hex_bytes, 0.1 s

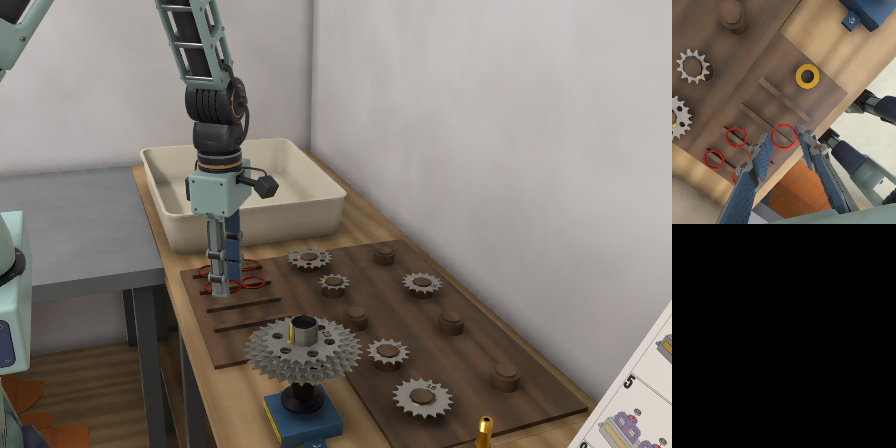R -153 496 901, 2 100 0, -23 1 -97, 41. Base. Camera 574, 1 41 91, 100 -3 0

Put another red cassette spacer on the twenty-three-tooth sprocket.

8958C3749809819796C2A800800800
